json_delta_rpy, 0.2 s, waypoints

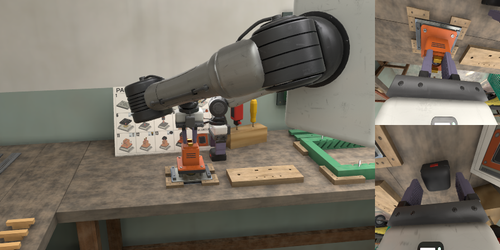R 579 -192 47, 0 0 -100, 84 -54 0, 73. L 554 -17 141, 0 1 -100, -61 -79 0, 23. Base. Camera -254 717 564, 70 -63 -32, -67 -74 -2

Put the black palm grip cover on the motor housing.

{"right": {"position": {"x": -0.7, "y": 1.2, "z": -21.8}, "rotation": {"roll": 0.1, "pitch": -0.1, "yaw": 0.1}}, "left": {"position": {"x": -0.4, "y": 0.4, "z": -0.3}}}
